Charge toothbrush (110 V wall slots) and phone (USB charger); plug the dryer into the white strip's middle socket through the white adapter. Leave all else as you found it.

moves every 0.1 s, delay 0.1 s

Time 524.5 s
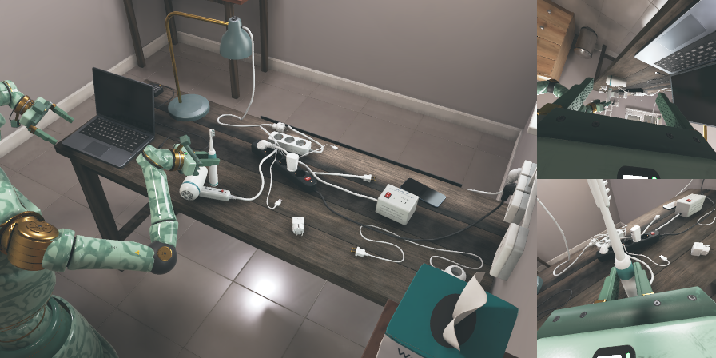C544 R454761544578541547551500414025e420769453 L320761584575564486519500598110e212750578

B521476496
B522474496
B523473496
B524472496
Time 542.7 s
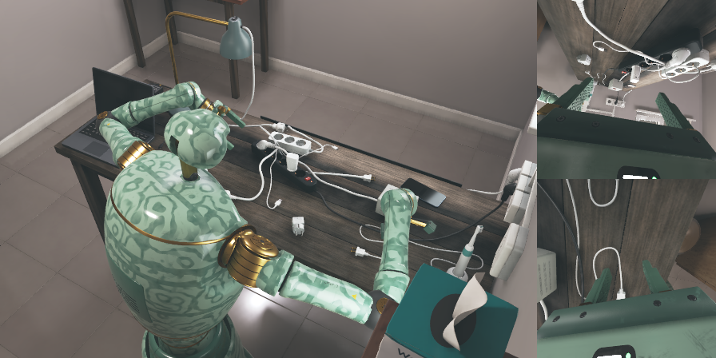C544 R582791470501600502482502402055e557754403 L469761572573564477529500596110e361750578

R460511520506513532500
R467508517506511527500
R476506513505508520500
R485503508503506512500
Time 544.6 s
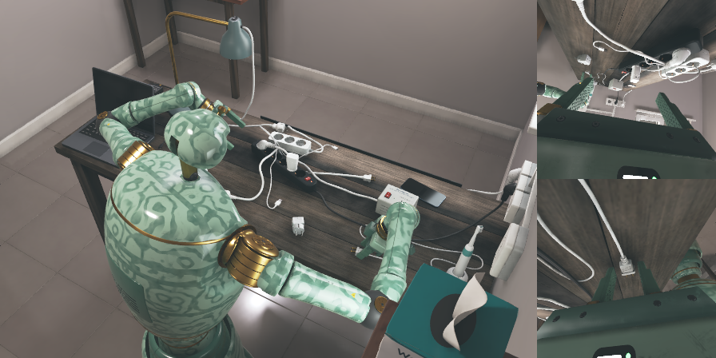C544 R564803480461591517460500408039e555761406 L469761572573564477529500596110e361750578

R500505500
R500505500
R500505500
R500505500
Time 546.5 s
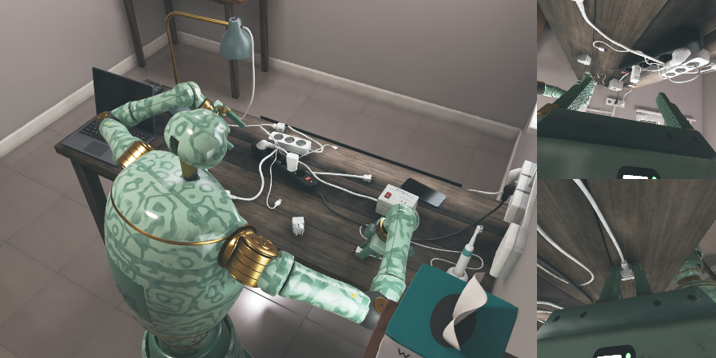C544 R564805480461591517460500408024e555762406 L469761572573564477529500596110e361750578

hold
hold
R500499500500500500510
R500499500500500500508
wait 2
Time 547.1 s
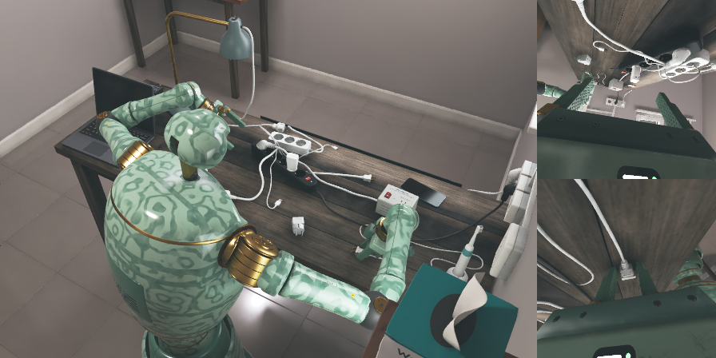C544 R564805480461591517460500408033e555762406 L469761572573564477529500596110e361750578

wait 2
R500500499
R502500498
R503500498500500500468
hold
R500499500
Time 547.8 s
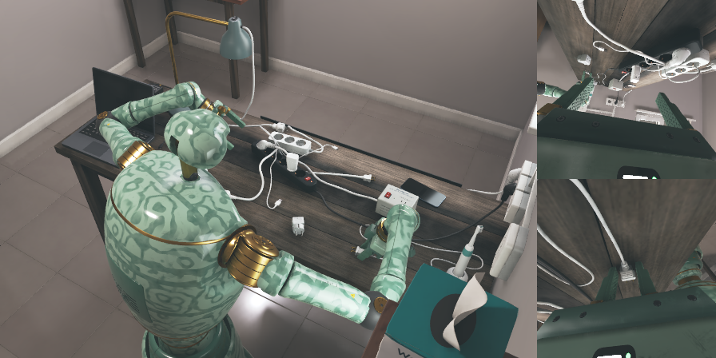C544 R565805480461590517460500408020e555762406 L469761572573564477529500596110e361750578

hold
hold
hold
R500489500
R500478500500502499500
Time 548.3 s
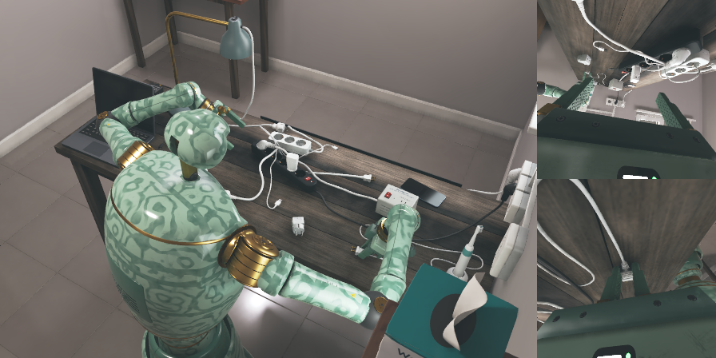C544 R565803480461591517460500408020e555761406 L469761572573564477529500596110e361750578

R500467499500508500500
R502461498500515500500
R505459498500526500500
R506461498500535501500
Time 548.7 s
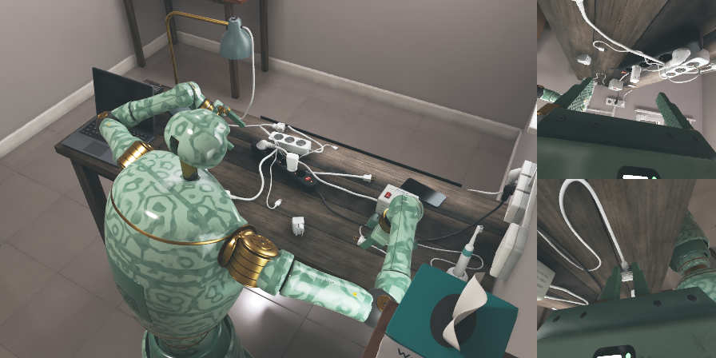C544 R566788480467591525441500419020e556753401 L469761572573564477529500596110e361750578

R508461498500539501500
R509462497500539500500
R509463497501539500500
R510463495501539500500
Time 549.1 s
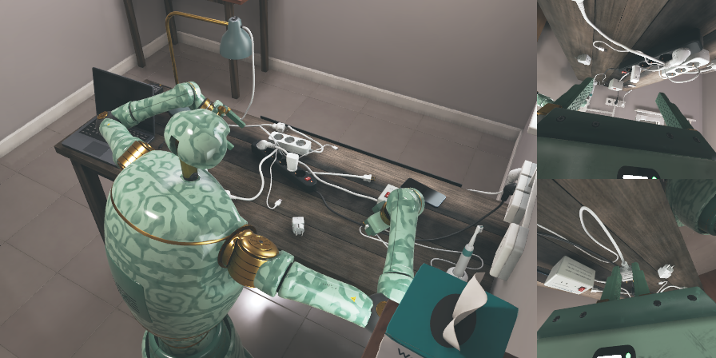C544 R570772479486591539407501465020e555745392 L469761572573564477529500596110e361750578

R514468491501539500500
R520474486500540500500
R526482481500540500500
R529487477500539500500
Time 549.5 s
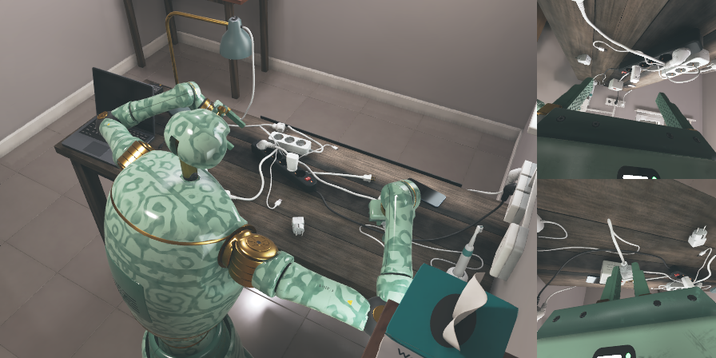C544 R578761473509591541402501521020e552738387 L469761572573564477529500596110e361750578

R531489474501540500500
R531489472500540500500
R531489472500539500500
R531489473500540500500
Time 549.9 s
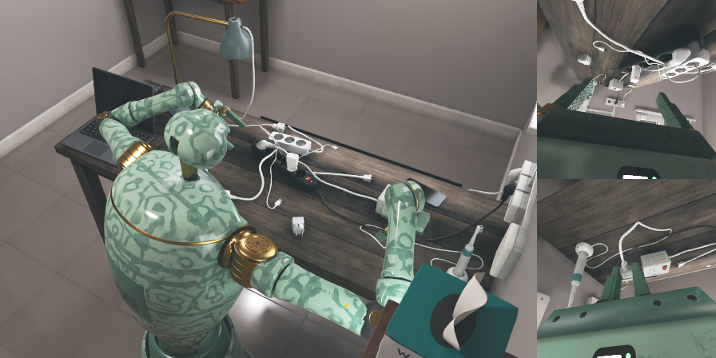C544 R591757462530591530429500571020e550736383 L469761572573564477529500596110e361750578

R531490472500540500500
R529490472500540499500
R529489471500540499500
R528489471500540500500
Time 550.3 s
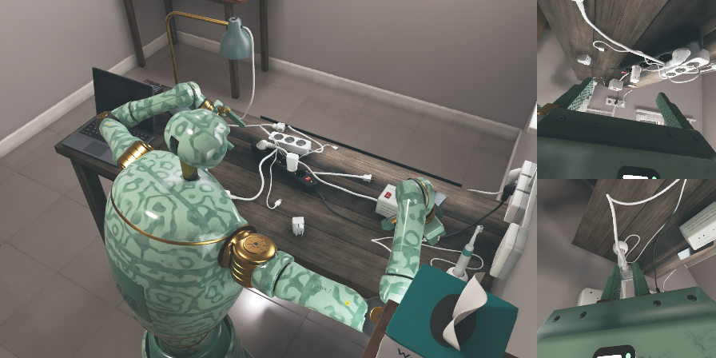C544 R603753449542590509480500598020e552734386 L469761572573564477529500596110e361750578

R528490472500539500500
R527490473499538500500
R522491476499534500500
R518492480500528499500
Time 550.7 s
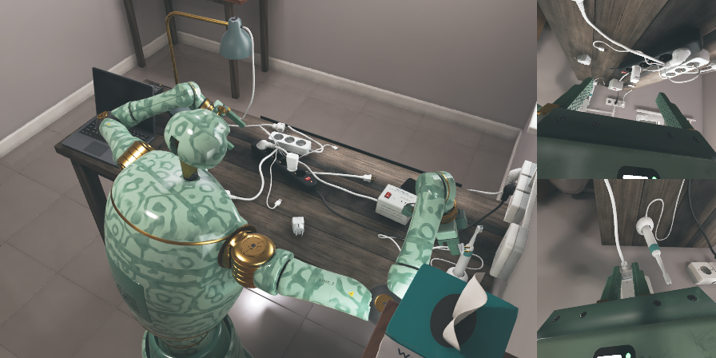C544 R614749438539591486534500594020e555731393 L469761572573564477529500596110e361750578

R512494486500519499500
R508496490500512499500
R503498496500506500500
hold
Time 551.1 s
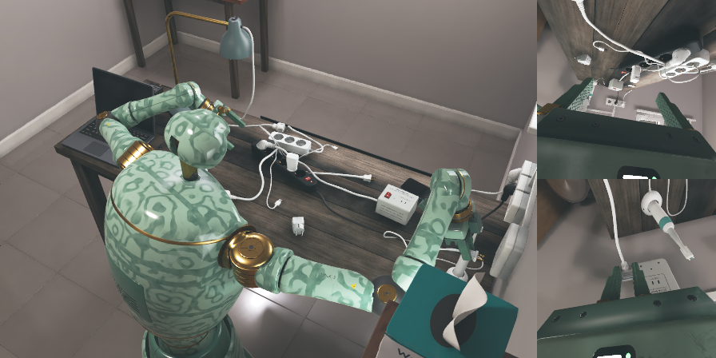C544 R618747433537590478552500585020e556729395 L469761572573564477529500596110e361750578

hold
hold
hold
R505499505501500502500
R510499511502499505500e505494517
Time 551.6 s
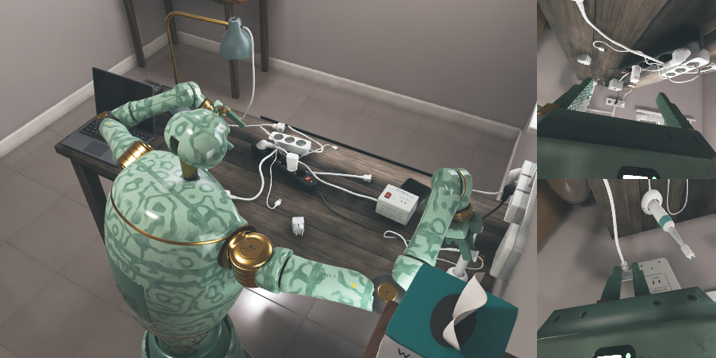C544 R618747434536591478553500585020e556729395 L469761572573564477529500596110e361750578

R514498516504499507500e507491525
R516497518505499507500
R516497518505499507500
R515497515504499506500
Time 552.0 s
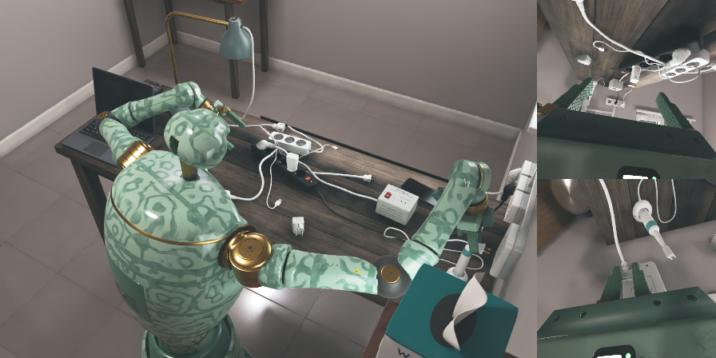C544 R625746441525596485552500585020e560725409 L469761572573564477529500596110e361750578

R511498507
R507499500
R504500498500500500500
hold
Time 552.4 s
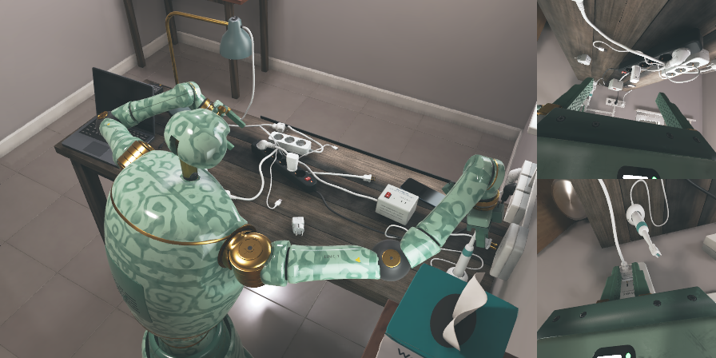C544 R628746442522597487552500586020e561724415 L469761572573564477529500596110e361750578

R500499500
hold
hold
hold
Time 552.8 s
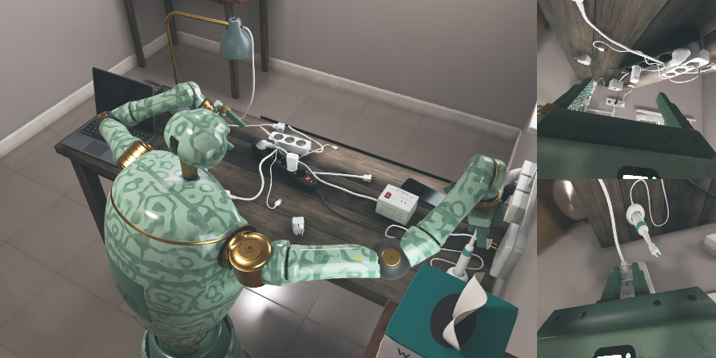C544 R629746442522597486552500586020e561724416 L469761572573564477529500596110e361750578

hold
R500499499
R501499498
R502498498
R503499498
R502499498
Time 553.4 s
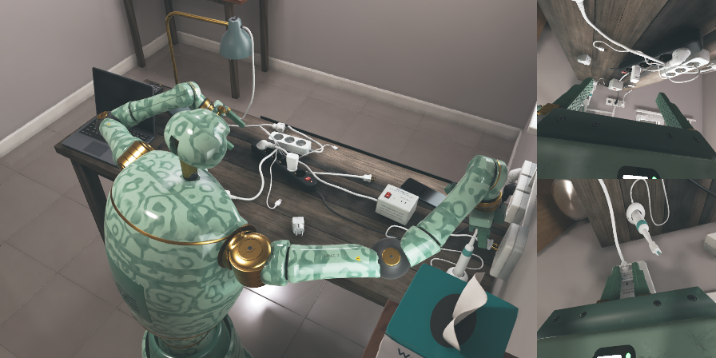C544 R629746442522597486552500586020e561724416 L469761572573564477529500596110e361750578

R502500498
hold
R502499498
hold
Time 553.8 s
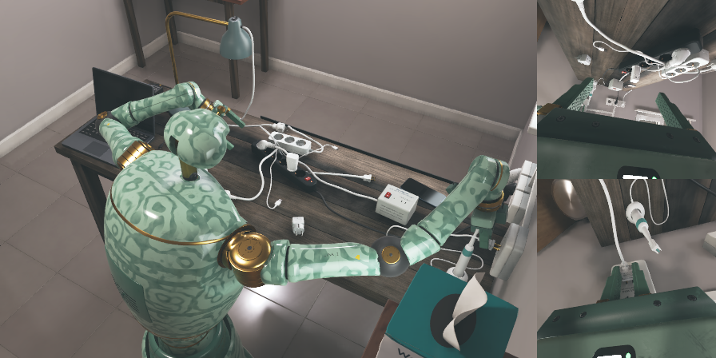C544 R630746442521597487552500586020e561723417 L469761572573564477529500596110e361750578

R501500498500500499500
hold
R501500498
hold
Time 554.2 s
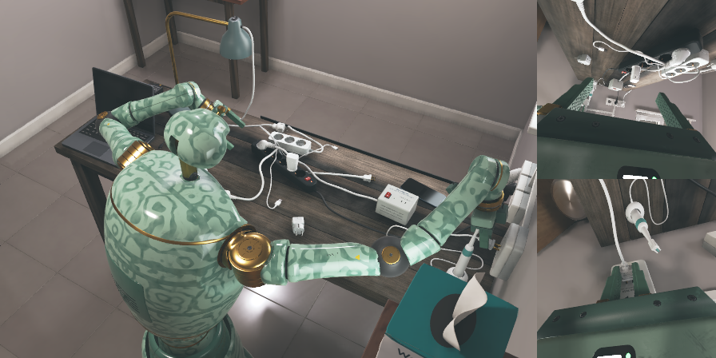C544 R630746442522597487552500586020e561724417 L469761572573564477529500596110e361750578

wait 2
R501501497
R500501497
hold
R500500496
